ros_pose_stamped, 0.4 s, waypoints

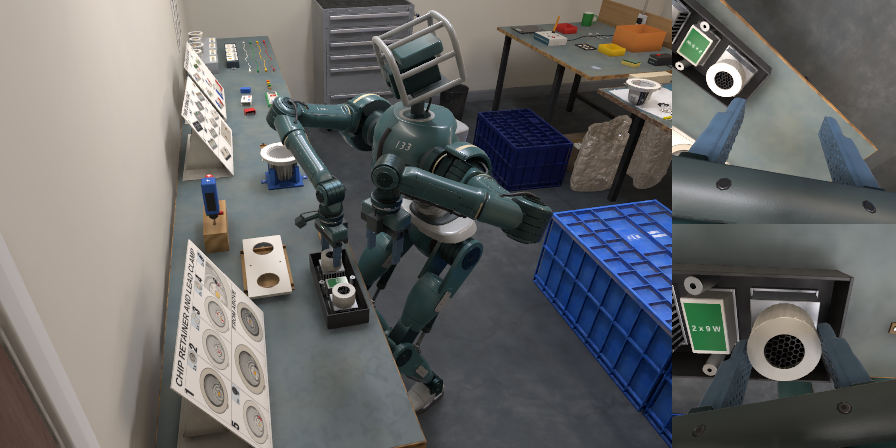R 361 70 73, 0 1 -100, -7 -100 -1, 59. L 359 300 242, -1 0 -100, -17 98 0, 67. Base. Camera 950 1038 971, -44 -70 -57, -85 53 0
right_pose: {position: {x: 0.3613, y: 0.0697, z: 0.0727}, orientation: {x: -0.999, y: 0.035, z: -0.001, w: 0.003}}
right_gripper: {position: 0.0585}
left_pose: {position: {x: 0.3586, y: 0.3003, z: 0.2424}, orientation: {x: 0.087, y: -0.996, z: -0.001, w: 0.003}}
left_gripper: {position: 0.0673}
base: {forward: 0.0000, left: 0.0000, turn_left: 0.000}

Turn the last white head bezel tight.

right_pose: {position: {x: 0.3598, y: 0.0702, z: 0.0716}, orientation: {x: -0.925, y: 0.380, z: 0.000, w: 0.004}}
right_gripper: {position: 0.0525}
left_pose: {position: {x: 0.3590, y: 0.3002, z: 0.2425}, orientation: {x: 0.087, y: -0.996, z: -0.001, w: 0.002}}
